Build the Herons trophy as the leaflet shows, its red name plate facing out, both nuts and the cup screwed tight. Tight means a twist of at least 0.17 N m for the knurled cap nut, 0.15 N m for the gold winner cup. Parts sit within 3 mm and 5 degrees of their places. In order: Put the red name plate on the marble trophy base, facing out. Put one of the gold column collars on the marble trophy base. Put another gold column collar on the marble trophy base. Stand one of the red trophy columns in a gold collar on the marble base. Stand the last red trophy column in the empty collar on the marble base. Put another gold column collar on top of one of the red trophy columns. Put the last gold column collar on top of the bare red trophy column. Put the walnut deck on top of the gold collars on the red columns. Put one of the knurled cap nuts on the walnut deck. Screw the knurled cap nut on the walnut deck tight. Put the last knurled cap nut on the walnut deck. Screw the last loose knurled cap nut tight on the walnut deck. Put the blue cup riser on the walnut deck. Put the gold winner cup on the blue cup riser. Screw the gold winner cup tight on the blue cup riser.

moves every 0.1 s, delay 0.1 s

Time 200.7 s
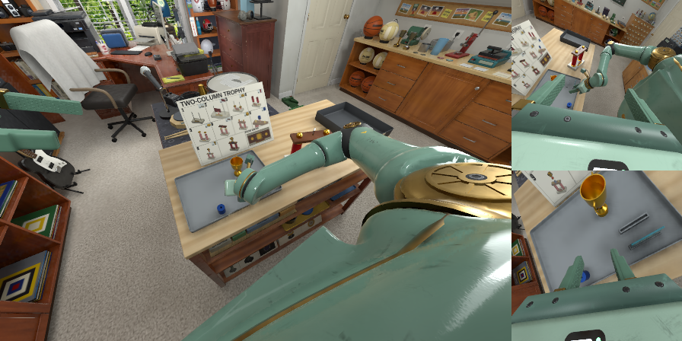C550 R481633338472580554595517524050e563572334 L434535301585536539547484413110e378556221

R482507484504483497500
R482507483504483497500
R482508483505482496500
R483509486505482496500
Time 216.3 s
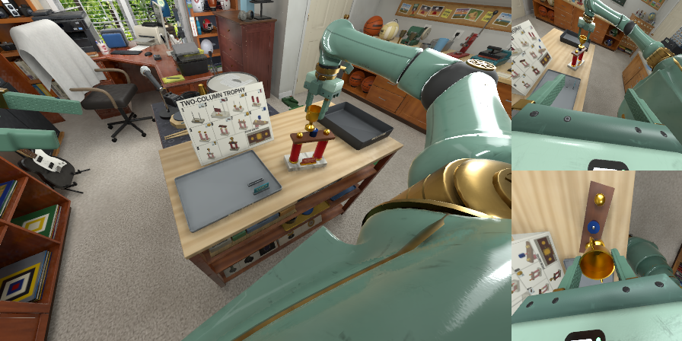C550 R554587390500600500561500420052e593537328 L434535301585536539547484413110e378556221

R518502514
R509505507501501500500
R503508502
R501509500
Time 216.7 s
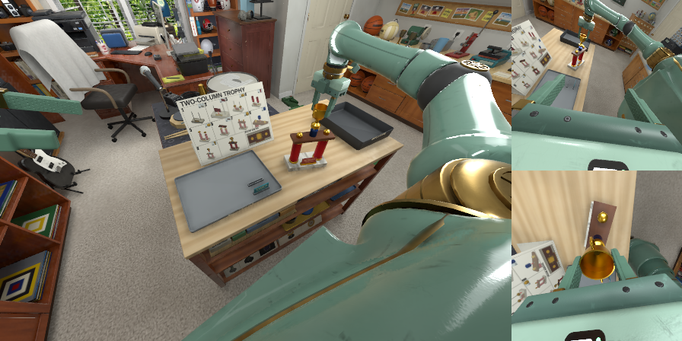C550 R560589394500600500559500419052e592537329 L434535301585536539547484413110e378556221

R500508499
R500505499
hold
hold
R500503500500522500500
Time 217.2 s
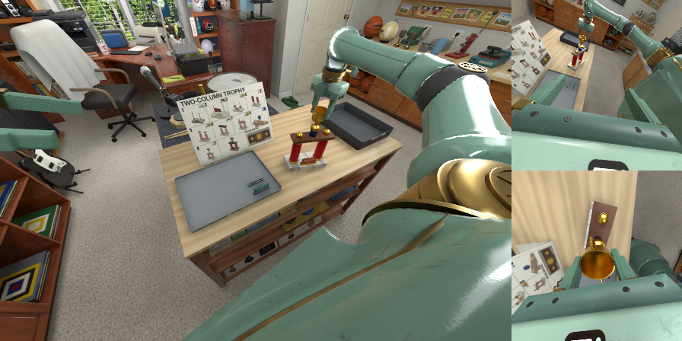C549 R560591395500600500559500419052e592538329 L434535301585536539547484413110e378556221

R500503500499544500500e499496501
R500503500499551501500
R500503500499551501500
R499503500499552501500
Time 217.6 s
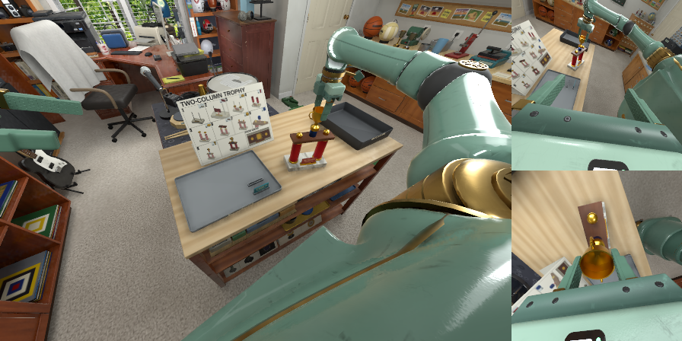C549 R560591395500600500511500401052e592537329 L434535301585536539547484413110e378557221

R499503500499552501500
R499503501499552501500
R499503501499551501500e500495501
R500503501499551501500
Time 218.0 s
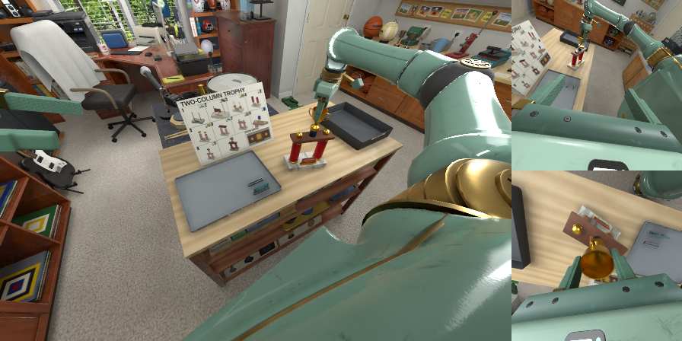C549 R560591395500600501437501422052e592537329 L434535301585536539547484413110e378557221

R500503501499552501500
R500503501499552502500
R500503501499552502500
R501503501499552502500
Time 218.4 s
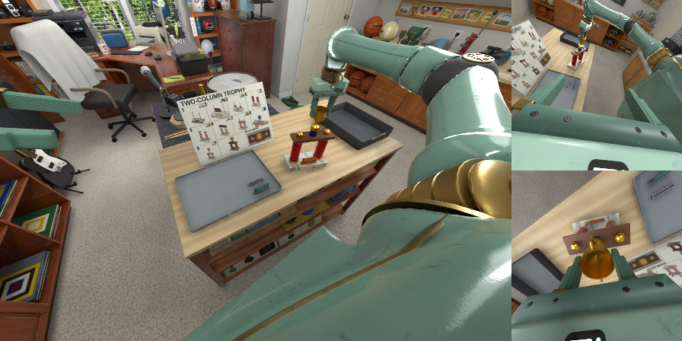C549 R560591394501600501401501489052e592535329 L434535301585536539547484413110e378556221

R501503501500552502500
R501503501500552502500
R502503501500552502500e501496499 Le500500499
R502503502500553502500
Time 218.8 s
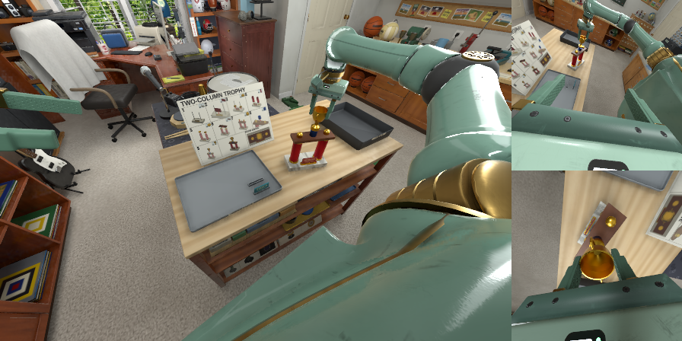C549 R560591394501600500422501562052e592534329 L434535301585536539547484413110e378556221

R502503502500552502500
R503503501500552501500
R503503501500549501500
R503503501500531501500
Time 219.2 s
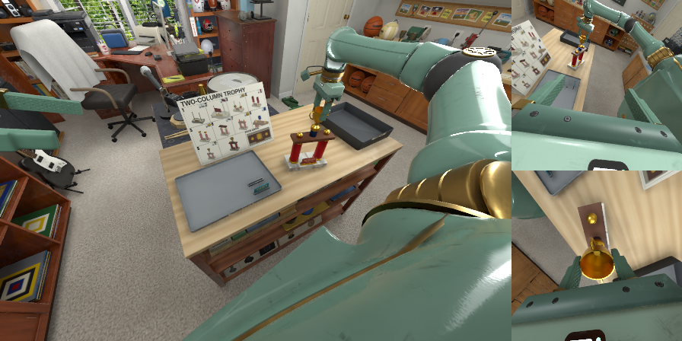C549 R560591394500600500489500599052e591533329 L434535301585536539547484413110e378556221

hold
R503502500500502500500
hold
hold
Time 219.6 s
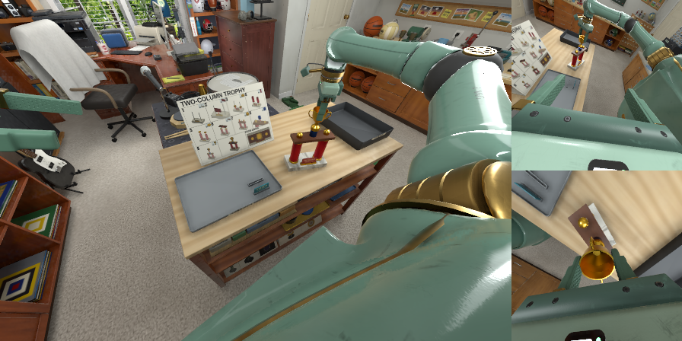C549 R560591394500600500516500599052e591532329 L434535301585536539547484413110e378556221

R503503500500501500540
R503503500500501500540
R502502500500500500534
hold
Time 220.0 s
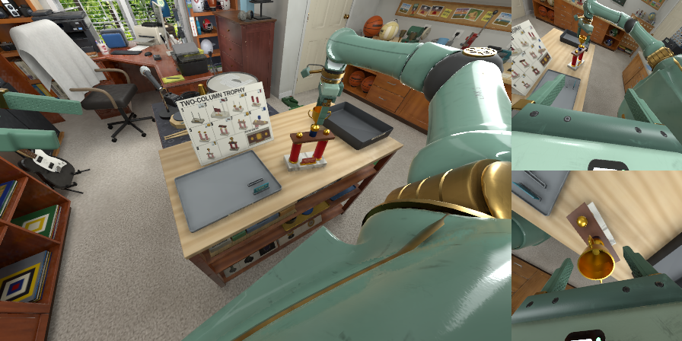C550 R560592394500600500517500599092e591533329 L434535301585536539547484413110e377556221

hold
hold
R500499500500497501500
R500499500501479500500
